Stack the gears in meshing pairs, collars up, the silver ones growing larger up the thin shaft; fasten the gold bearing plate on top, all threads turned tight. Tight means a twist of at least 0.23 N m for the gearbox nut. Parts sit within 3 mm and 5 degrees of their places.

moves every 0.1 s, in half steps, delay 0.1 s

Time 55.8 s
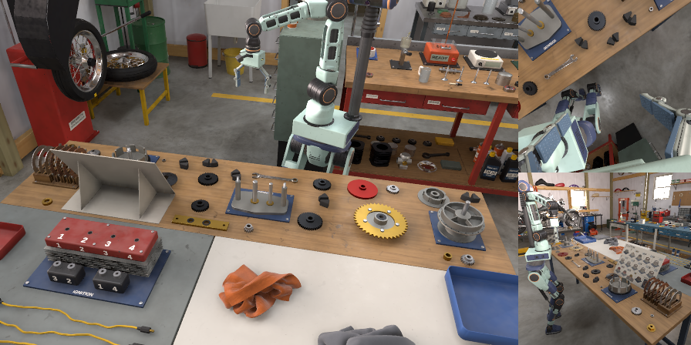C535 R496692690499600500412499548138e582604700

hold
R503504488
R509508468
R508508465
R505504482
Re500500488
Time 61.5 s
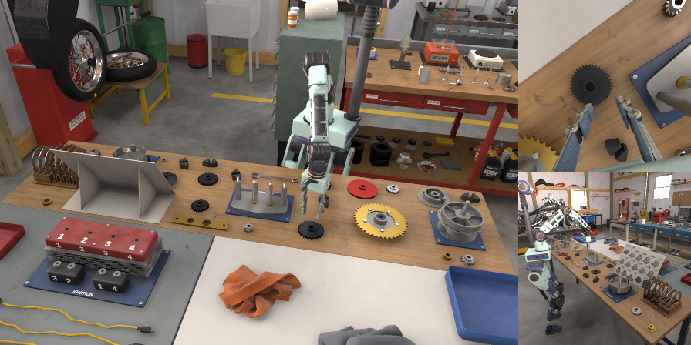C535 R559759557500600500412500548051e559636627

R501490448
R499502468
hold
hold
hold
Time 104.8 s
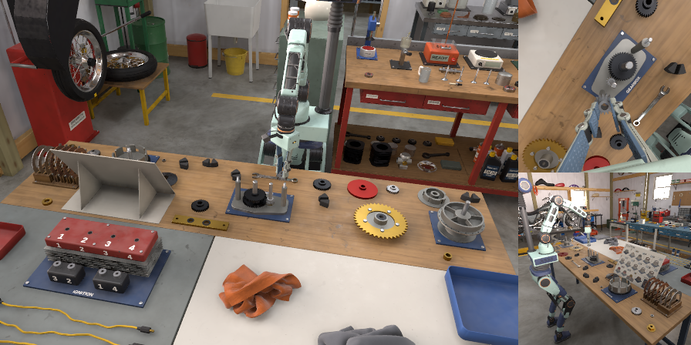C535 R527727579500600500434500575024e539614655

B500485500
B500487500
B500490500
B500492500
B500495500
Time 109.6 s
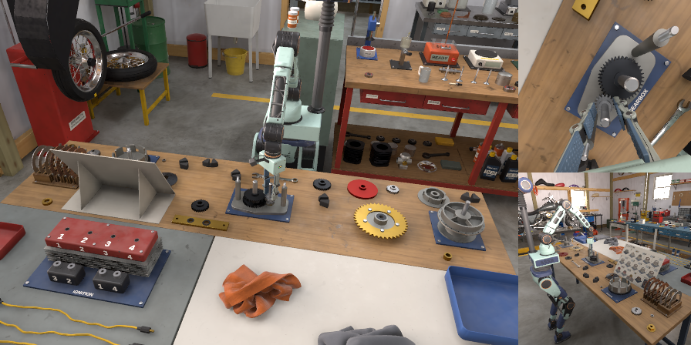C535 R519756581500600500439500580039e530623642

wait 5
R500478500
R500450500
R501422498
R506408502502500501503
R529414507
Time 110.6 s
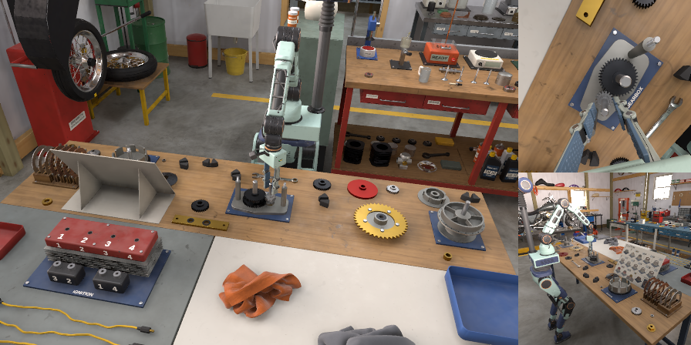C535 R519746581500600499439501580039e531619647

R558434514
R584462521
R599484524
R603496524
R603500524
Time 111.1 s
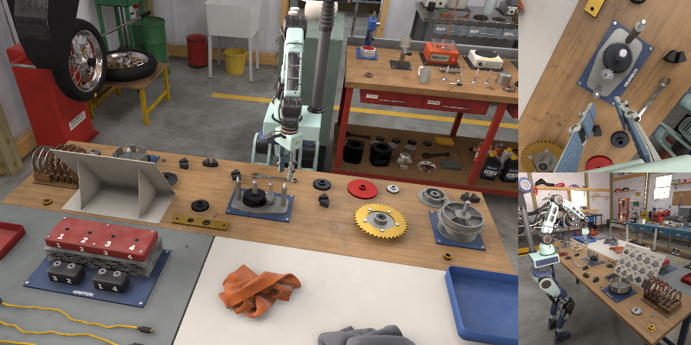C535 R539731585499600500439500580042e540612660

R603502524
R605502525
R602500526
R604500527
R603500524
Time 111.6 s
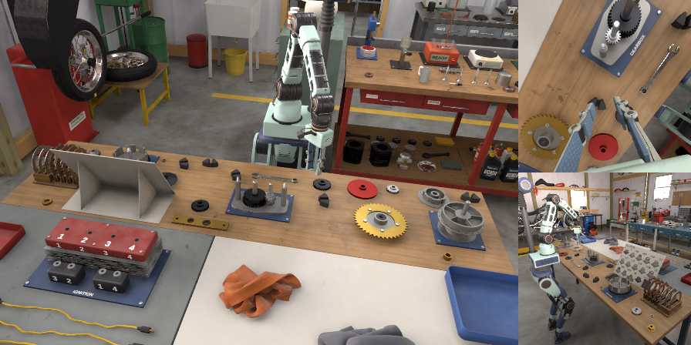C535 R565731592499600500439499580042e547611662

R605500523
R605500525
R603500524
R605500525
R603500524
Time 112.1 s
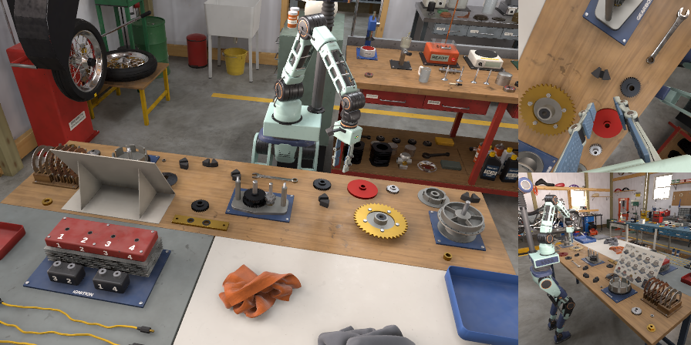C535 R597731599500600500439499580042e558613661

R605500525
R603500524
R603504524
R605508525498500499500
R603514524
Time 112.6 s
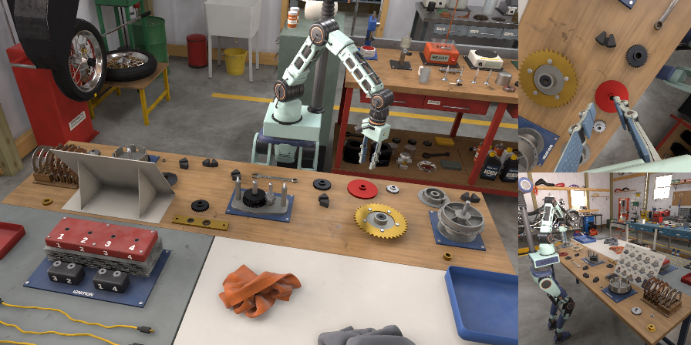C535 R625731607500600501440499580042e571619658

R602522523
R600534522
R588548522
R572566518
R556580513
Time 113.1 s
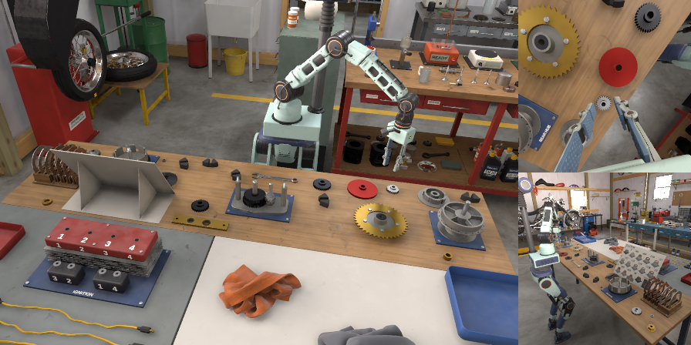C535 R652740613499600501440499580042e588631654

R530576505
R509558501
R500530500
hold
hold
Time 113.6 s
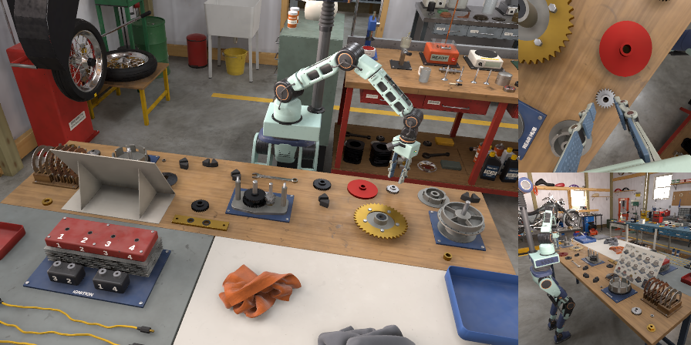C535 R658755614500600501440499580042e594638652

hold
hold
R501518503
R503538507e509518489
R503550507
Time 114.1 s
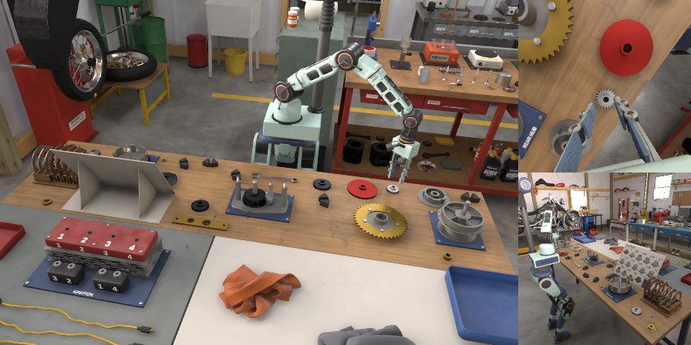C535 R658758615500600501440500580042e595639651

R501548503
R500536500
R500522500
R500510500
hold
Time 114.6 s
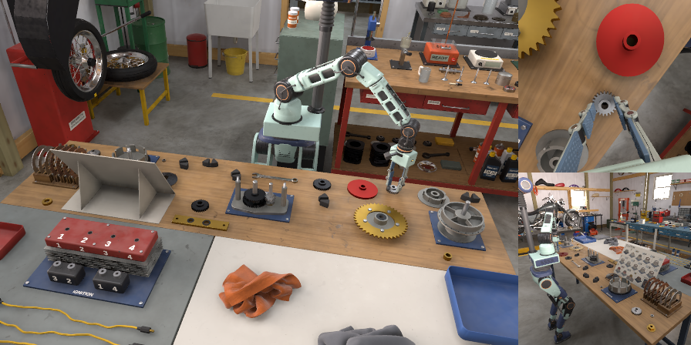C535 R658768616500600501440500580042e597643649

R500500500499500502500
hold
hold
R500500500500500500460
R500500500500500500460
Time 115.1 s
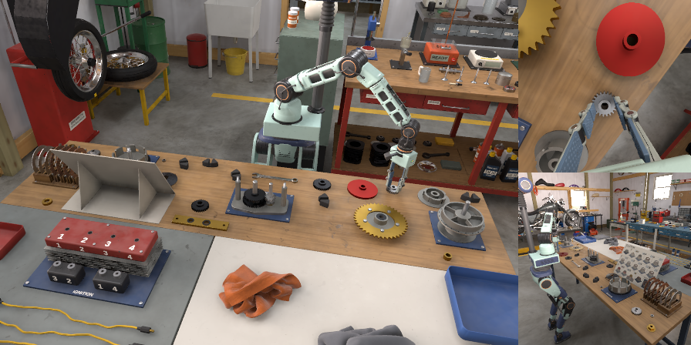C535 R658768616499600500440500580042e598644650

R500500500500500500460
hold
hold
hold
R500496500
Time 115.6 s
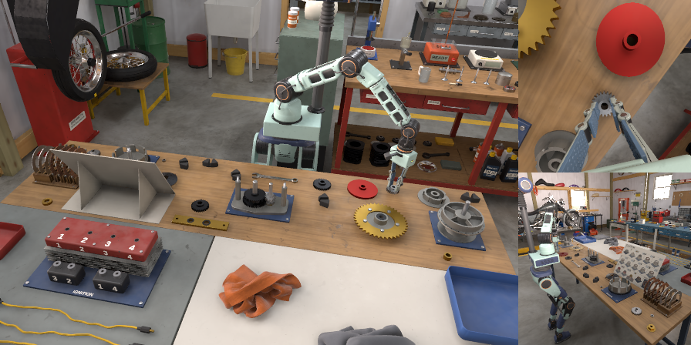C535 R658768616499600500440500580025e598644650

R500478500
R500454500
R497426498499502497500
R489406498
R476398494500504500500
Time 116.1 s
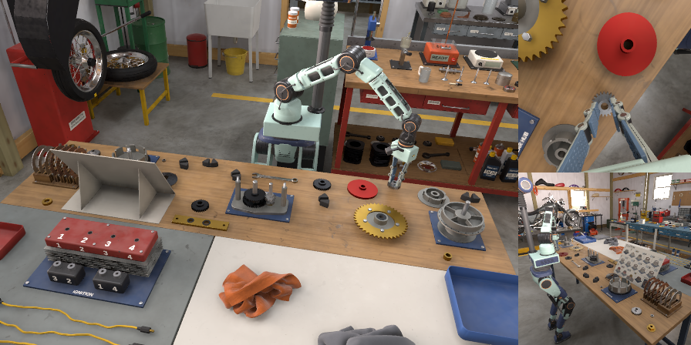C535 R658759615500600500440500580025e595638652

R461404491502506501500
R445416486502506501500
R430426483500506500500
R416444479500506500500
R408458476502506501500
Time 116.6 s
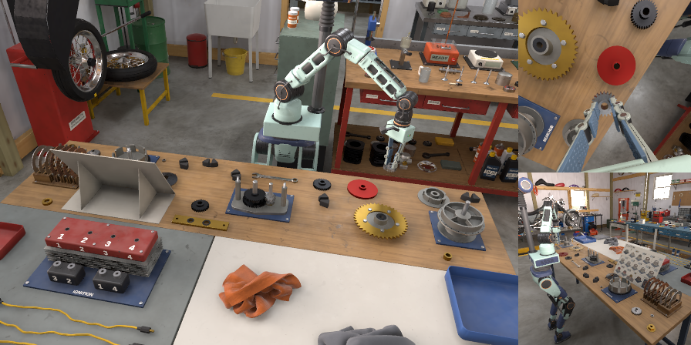C535 R643733612501600499444501583025e577621659

R404472476501506503500
R401482476501506503500
R397490476502506501500
R398496474500506500500
R398498474499506502500
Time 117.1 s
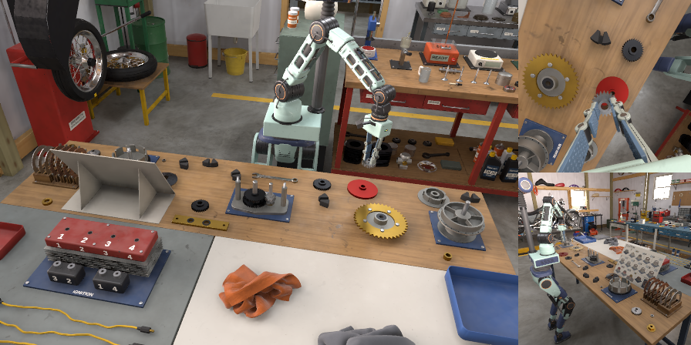C535 R619727606501600500449500586025e565615662

R399498475501506503500
R399498475502506501500
R397500476500506500500
R398498477500506500500
R398498474499508502500
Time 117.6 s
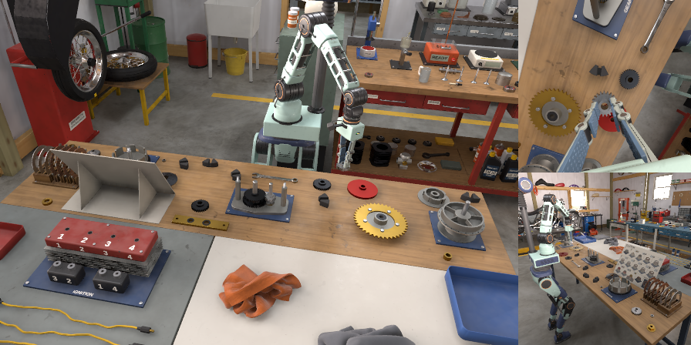C535 R588727598501600500454501589025e553610665

R398500474501508503500
R399500475502506501500
R401498476500506500500
R398498474499506502500
R399498475499506502500
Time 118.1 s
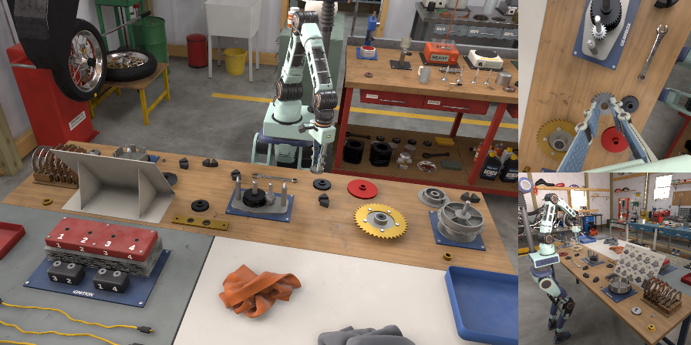C535 R563727592501600500459500591025e547610665

R398498474500506500500
R398500474500504500500
R399502475500504500500
R402504474499504502500
R405512477499504502500e466514471
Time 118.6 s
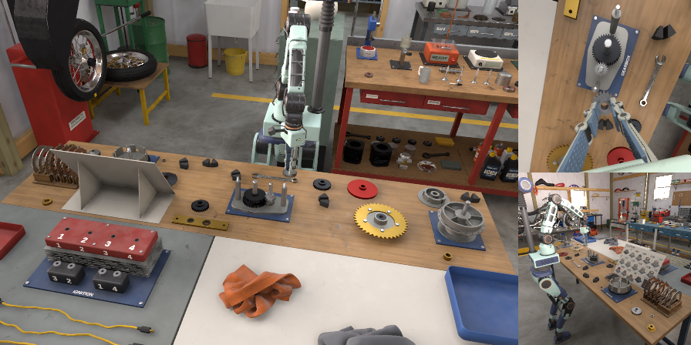C535 R535727584501600500464500593025e540612660

R433522482
R463530490
R488520497
hold
hold
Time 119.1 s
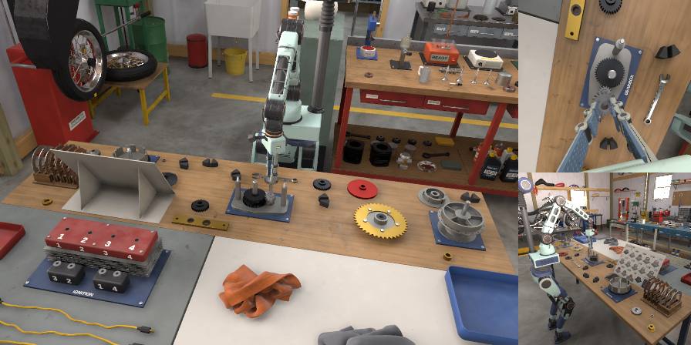C535 R519733580500600500465501594025e534615653

hold
hold
R500502500
R499506502
R501508503502500501500
